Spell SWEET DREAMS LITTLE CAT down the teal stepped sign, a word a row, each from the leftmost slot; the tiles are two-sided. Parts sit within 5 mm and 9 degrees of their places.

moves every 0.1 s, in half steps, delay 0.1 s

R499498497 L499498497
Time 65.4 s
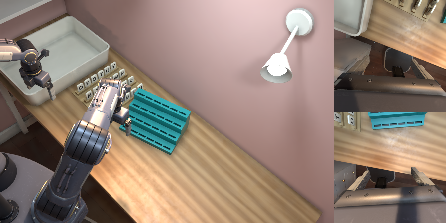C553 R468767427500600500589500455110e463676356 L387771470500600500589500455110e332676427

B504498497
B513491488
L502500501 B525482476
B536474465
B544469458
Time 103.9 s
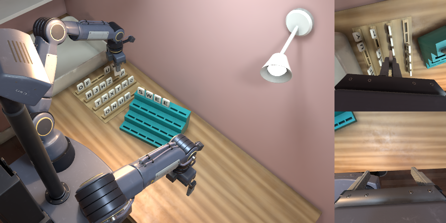C553 R526767373500600500575500434110e476677321 L464791527500600500544500410006e410697482

L599448423500552500500
L599454423500552500500
L602456420500554500500
L602462420500552500500
L602470420498552499500
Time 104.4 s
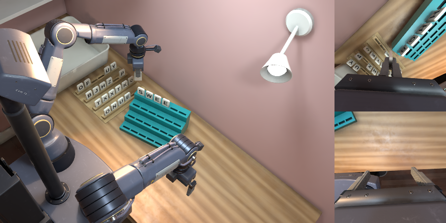C553 R526767373500600500575500434110e476677321 L490779507500600500499500400006e422696476

L606476417500554500500
L605482419500554500500
L603488418501546498500
L603496418501538498500
L589510430501522498500
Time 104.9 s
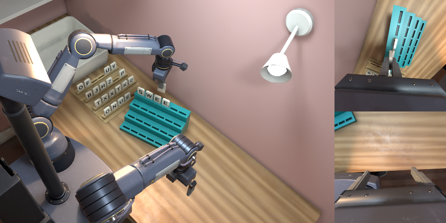C553 R526767373500600500575500434110e476677321 L517775487500600500458500409006e442703470

L571526446500510500500
L540552469
L515570486
L501564496499500497500
L498542499
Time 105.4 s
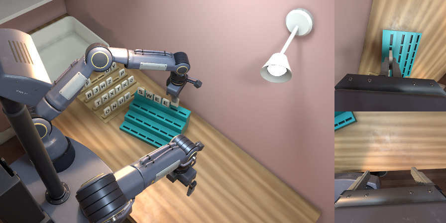C553 R526767373500600500575500434110e476677321 L528788479500600500453500411006e452712467

L498518499
L498506499
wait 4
L495498503
hold
hold
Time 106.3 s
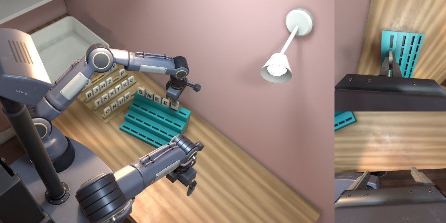C553 R526767372500600500575500434110e476677321 L528791479500600500454500411006e452713468

hold
L496500499
L499504497
L499508497
L499510497
L498510499
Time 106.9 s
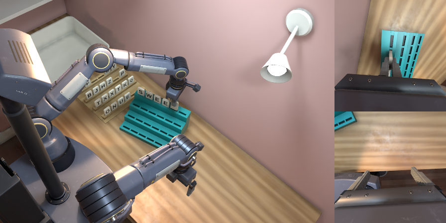C553 R526767373500600500575500434110e476677321 L528792479500600500453500411006e453713468

L497510501
L497510501
L496510499
L496510499
L498506499
